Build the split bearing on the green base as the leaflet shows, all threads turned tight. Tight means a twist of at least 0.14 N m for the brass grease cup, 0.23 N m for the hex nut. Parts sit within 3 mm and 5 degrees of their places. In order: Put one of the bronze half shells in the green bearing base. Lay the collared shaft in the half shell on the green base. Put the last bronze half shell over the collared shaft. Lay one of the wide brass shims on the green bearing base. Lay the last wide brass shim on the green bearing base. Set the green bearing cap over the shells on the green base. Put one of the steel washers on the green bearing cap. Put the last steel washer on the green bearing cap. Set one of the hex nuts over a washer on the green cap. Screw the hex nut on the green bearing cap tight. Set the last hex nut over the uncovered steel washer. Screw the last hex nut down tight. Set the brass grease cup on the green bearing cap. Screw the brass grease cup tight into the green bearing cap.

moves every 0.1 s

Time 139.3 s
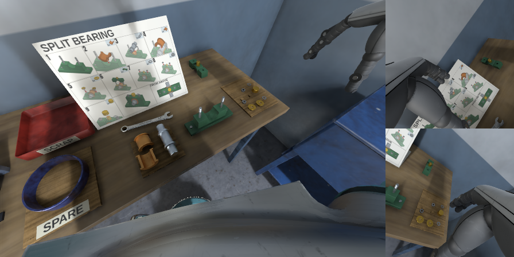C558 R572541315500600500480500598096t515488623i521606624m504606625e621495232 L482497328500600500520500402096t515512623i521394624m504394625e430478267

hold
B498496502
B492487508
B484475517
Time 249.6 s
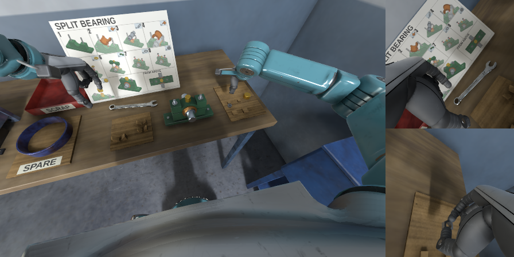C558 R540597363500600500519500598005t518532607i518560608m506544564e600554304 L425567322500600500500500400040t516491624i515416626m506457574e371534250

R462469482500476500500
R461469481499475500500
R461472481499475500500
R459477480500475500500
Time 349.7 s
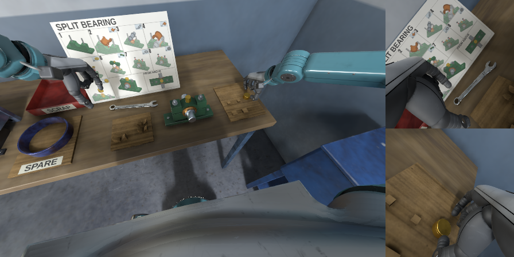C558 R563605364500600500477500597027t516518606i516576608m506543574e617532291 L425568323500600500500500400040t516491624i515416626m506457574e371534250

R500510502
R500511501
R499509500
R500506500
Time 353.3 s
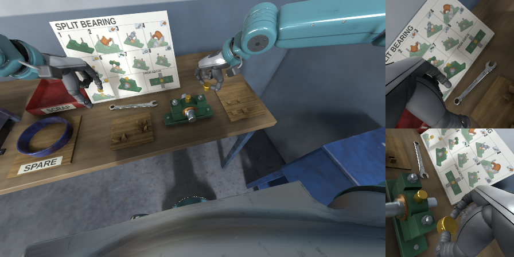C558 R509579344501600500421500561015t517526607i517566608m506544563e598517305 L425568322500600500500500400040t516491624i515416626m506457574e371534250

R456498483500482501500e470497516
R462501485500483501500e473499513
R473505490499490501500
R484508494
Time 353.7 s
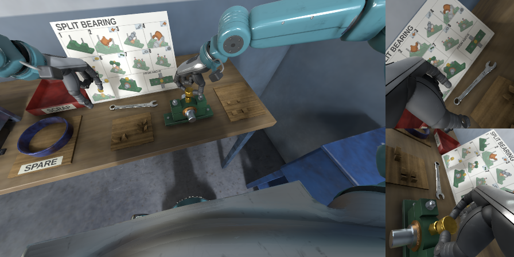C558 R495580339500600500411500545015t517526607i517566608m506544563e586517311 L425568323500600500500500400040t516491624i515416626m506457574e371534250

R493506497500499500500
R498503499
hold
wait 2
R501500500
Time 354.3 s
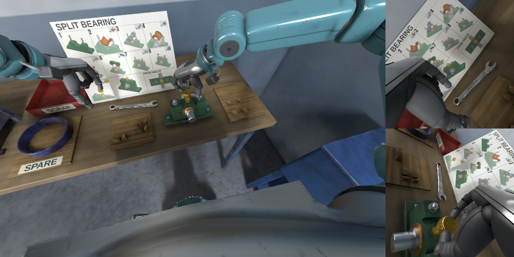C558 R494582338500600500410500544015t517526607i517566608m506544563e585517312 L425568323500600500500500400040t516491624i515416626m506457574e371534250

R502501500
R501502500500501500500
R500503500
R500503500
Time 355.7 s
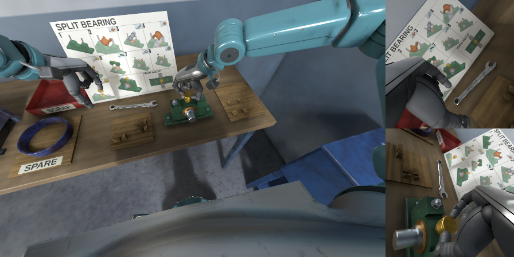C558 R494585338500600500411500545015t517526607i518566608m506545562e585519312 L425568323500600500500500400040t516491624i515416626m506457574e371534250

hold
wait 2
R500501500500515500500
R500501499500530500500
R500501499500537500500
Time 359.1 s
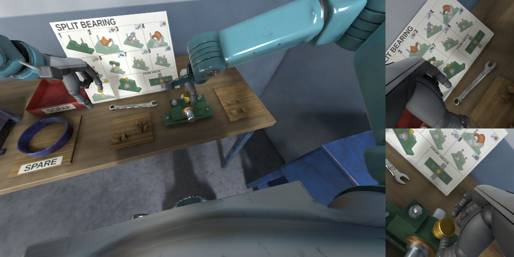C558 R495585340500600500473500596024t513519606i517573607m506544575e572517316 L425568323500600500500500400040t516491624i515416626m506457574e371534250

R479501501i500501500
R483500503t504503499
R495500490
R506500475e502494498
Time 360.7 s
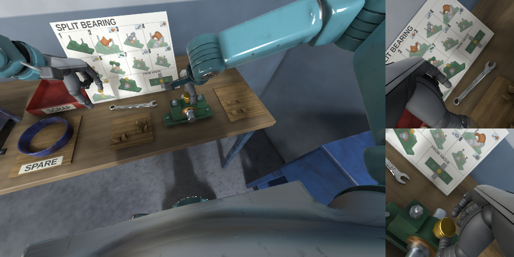C558 R494587340500600499473500596025t514518607i517573607m506544575e572518316 L425568323500600500500500400040t516491624i515416626m506457574e371535250

R480499501t504502499
R483500503
R494498490t502503499
R506500474t500502500
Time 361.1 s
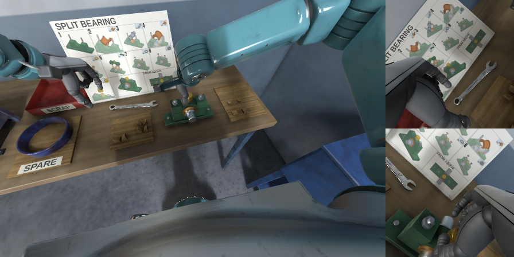C558 R489585336500600500473500596023t518521606i517573607m506544575e567517316 L425568322500600500500500400040t516491624i515416626m506457574e371534250

R512500482t499500500
R514501498
R515501505e516498497
R518501503e516497496
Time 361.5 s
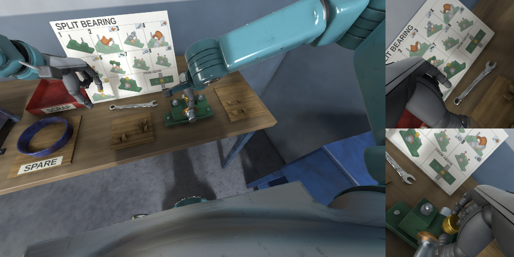C558 R495586335499600500473500596024t517521606i517576608m506544575e572516315 L425568322500600500500500400040t516491624i515416626m506457574e372534250

R520501499
R517501499i500496499
R506501511i500495499
R494500524i500496499
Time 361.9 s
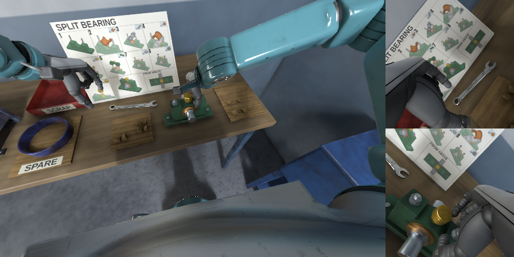C558 R499586338499600500473500596023t517520606i517573607m506544575e577517315 L425568323500600500500500400040t516491624i515416626m506457574e371534250

R488500518i500499500
R487500503i500501500
R485499496
R480500497e481497503
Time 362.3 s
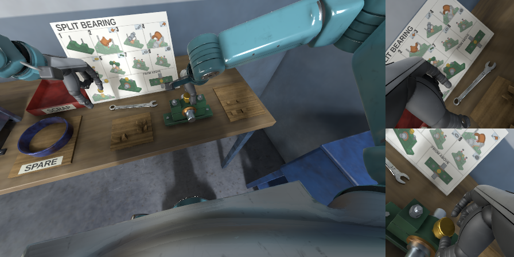C558 R494586340500600499473500596025t514519607i517573607m506544575e572518316 L425568323500600500500500400040t516491624i515416626m506457574e371534250

R479500502t504501499
R483499503
R495500490t501503499
R506500475t500501500
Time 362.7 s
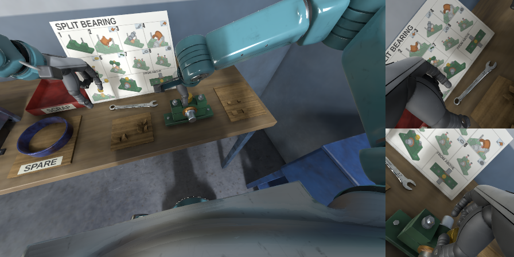C558 R489586338500600500473500596023t518520606i517573607m506544575e567517316 L425568322500600500500500400040t516491624i515416626m506457574e371534250

R512499481t499500500
R513500496
R515501505
R519501505e517498496
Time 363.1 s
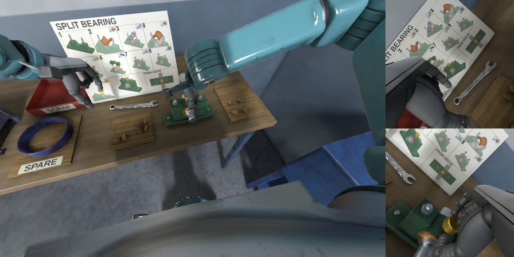C558 R495586335499600500473500596025t517520606i517576608m506544575e572517315 L425568322500600500500500400040t516491624i515416626m506457574e372534250

R520501500i499497500e517496495
R517501498e515499496
R505501511i500495500e506501499
R494501525
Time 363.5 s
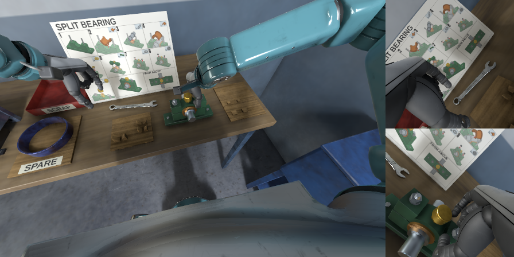C558 R499586338499600500473500596023t517520606i516573608m506544575e577516314 L425568322500600500500500400040t516491624i515416626m506457574e371534250

R488499519i500499500
R487499502i500501500
R484499495
R480500496t503501500
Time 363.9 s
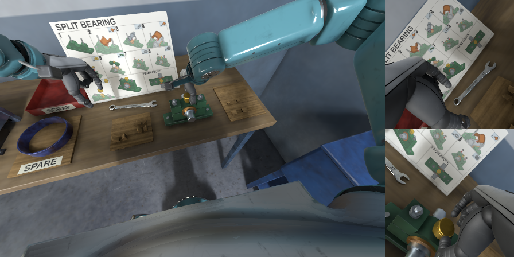C558 R494586340500600500473500596025t514519607i517573608m506544575e572517316 L425567322500600500500500400040t516491624i515416626m506457574e371534250

R480500501t504502500
R483500503
R495500490
R506500475t500501499e502494498
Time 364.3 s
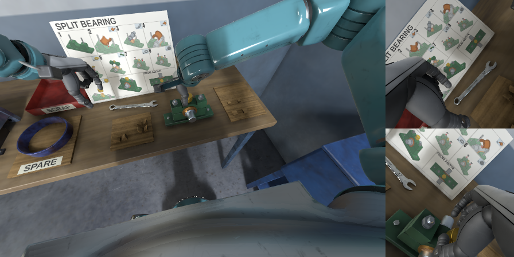C558 R489586336499600500473500596023t518521607i517573608m506544575e567517316 L425568322500600500500500400040t516491624i515416626m506457574e371534250

R512499482t499500500
R513500497
R515501505
R519501504
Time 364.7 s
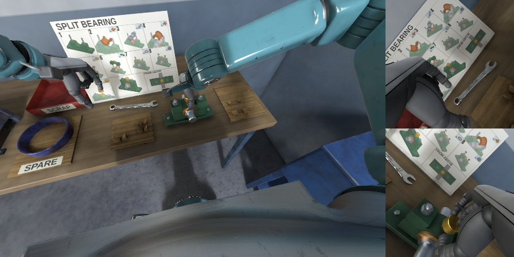C558 R495586335499600500473500596024t517521607i517576608m506544575e572516315 L425568322500600500500500400040t516491624i515416626m506457574e372534250

R520501499
R516501497i500496499
R503500503i500495499
R491500511i500495498
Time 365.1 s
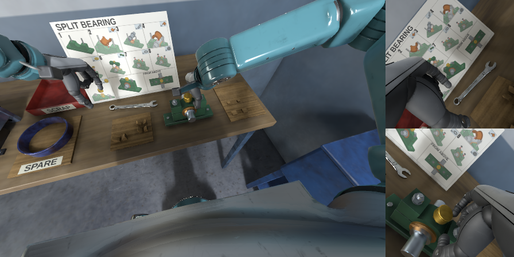C558 R499586335499600500473500596024t517520607i516574608m506544575e577516314 L425568323500600500500500400040t516491624i515416626m506457574e371534250

R485500509
R487500502i500499500
R492500499i500502501
hold
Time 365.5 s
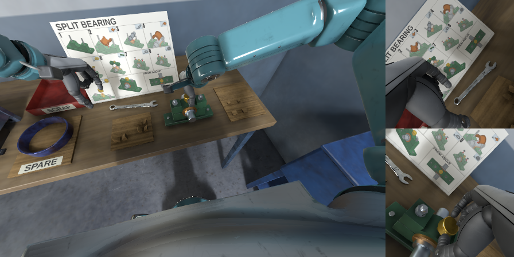C558 R494586338500600500473500596023t516521607i517573607m506544575e572517316 L425568323500600500500500400040t516491624i515416626m506457574e371534250

R500500500
hold
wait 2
R494500498e491495500
R488500496e486495501
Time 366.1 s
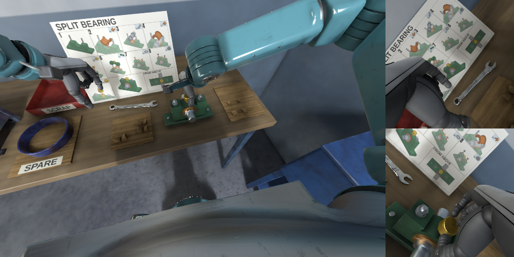C558 R493586337499600500473500596023t516521607i517573608m506544575e571516316 L425568323500600500500500400040t516491624i515416626m506457574e371534250

R489500491e489500502
R496500487e496501501
R505500493e503499499
R510499501
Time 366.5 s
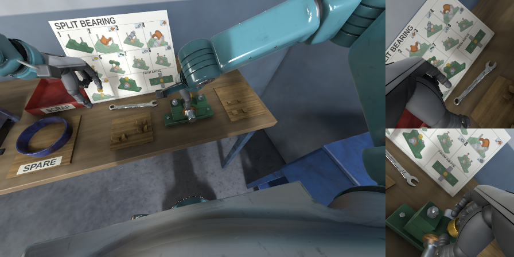C558 R491585333499600500473500596023t516521607i517573608m506544575e569515316 L425567322500600500500500400040t516491624i515416626m506457574e371534250

R515501504
R518501505
R520501500i499497499
R517501498i499495499
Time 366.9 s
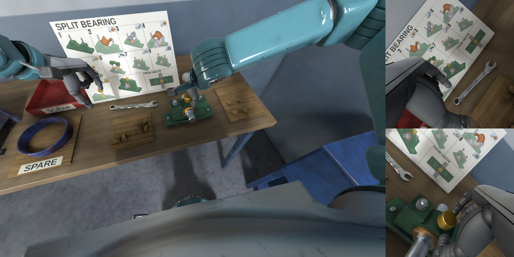C558 R497586335499600500473500596025t516521607i517577608m506544575e575516314 L425568322500600500500500400040t516491624i515416626m506457574e371534250

R506500511
R495500525i500495499
R488500518i500499500e487500503
R487500503i500501500e485496502
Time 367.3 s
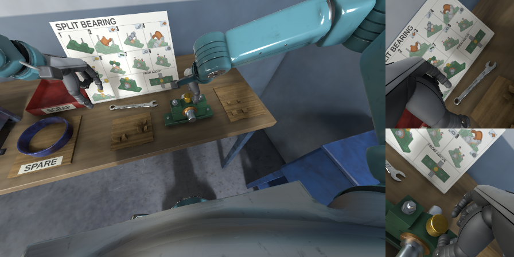C558 R497586341500600499473501596023t515519607i517572607m506544575e575517315 L425568322500600500500500400040t516491624i515416626m506457574e371534250

R485499496 Le500500500
R481500496
R479501501t504502498
R483499503t504502498
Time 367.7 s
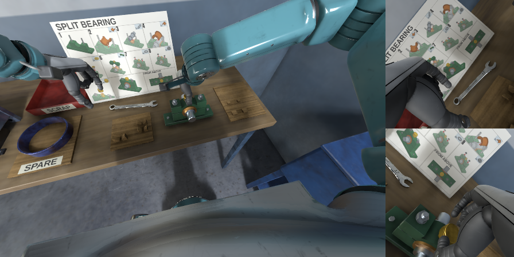C558 R492586339499600499473500596025t516519608i517573607m506544575e568517316 L425568323500600500500500400040t516491624i515416626m506457574e371534250

R495500489
R506500475t500501499e501494498
R512499482t499500500
R514500497
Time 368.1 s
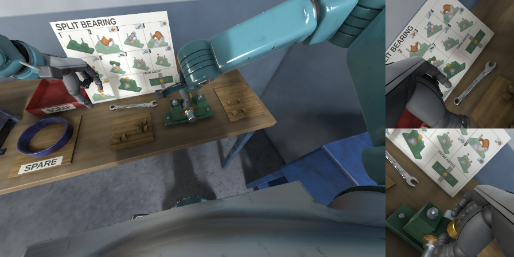C558 R491586334499600500473500596023t518521606i517573607m506544575e568515316 L425568323500600500500500400040t516491624i515416626m506457574e371534250

R515500505
R519501505t499500501
R520501500
R516501497
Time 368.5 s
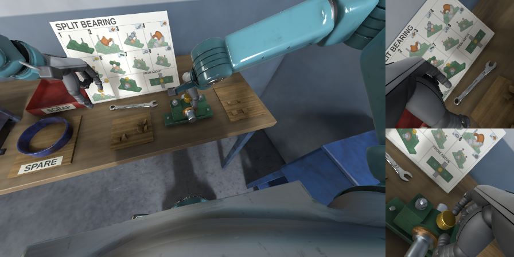C558 R498586335499600500473500596025t517521606i516576608m506544575e575516314 L425568322500600500500500400040t516491624i515416626m506457574e371534250

R503501503i500496499
R491500510i500496500
R485500509i500497500
R487500502i500499500
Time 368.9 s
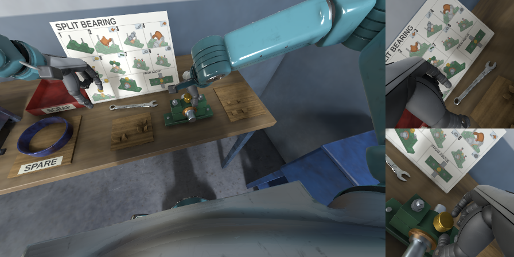C558 R497586337500600500473500596023t516521607i517572608m506544575e574517315 L425568322500600500500500400040t516491624i515416626m506457574e371534250

R492500499i500501500
Ri500502500
hold
hold
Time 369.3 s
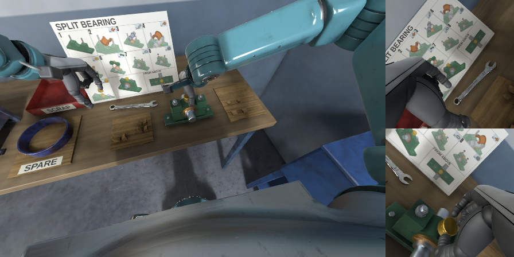C558 R494586337499600500473500596023t516521607i517573608m506544575e572517316 L425568322500600500500500400040t516491624i515416626m506457574e371534250

hold
hold
R500500500500480500500t500499500e516498496
R500500501500461500500
R501500501500453500500
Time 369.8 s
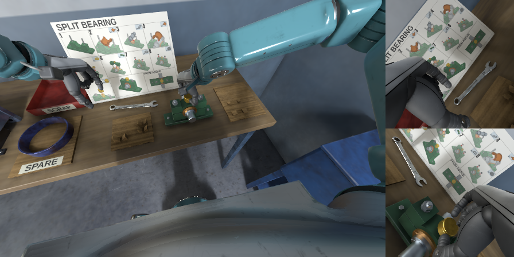C558 R494586338500600500441500581024t516520607i517573608m506544575e578517314 L425568323500600500500500400040t516491624i515416626m506457574e371534250

R500501501500453500500e520496493
R499500501500457501500
R499498501501462501500
R500499501501470501500
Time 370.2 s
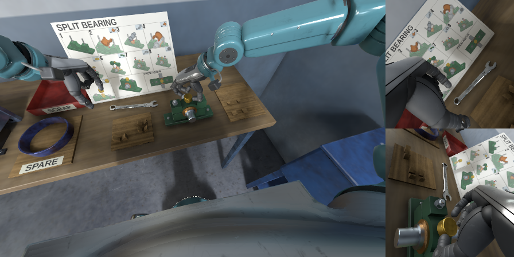C558 R494586338500600500408500538024t516520607i517573608m506544575e584518313 L425568323500600500500500400040t516491624i515416626m506457574e371535250

R499499501500484501500
R499500500500495500500t500505500i500496500
Rt501505500i501495500
Ri501495500
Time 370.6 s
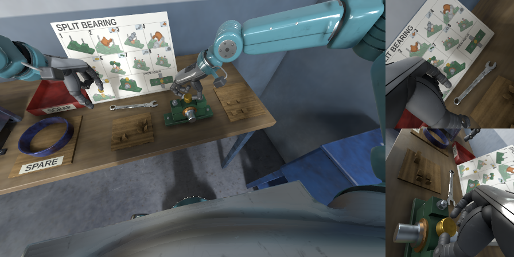C558 R494586338500600500403499525019t517523607i517569608m506544575e584520313 L425568323500600500500500400040t516491624i515416626m506457574e371534250

Rt500498499i500495500
Ri500495500
Rt500498500i501495500
Ri501495500
Rt500501500i500499499
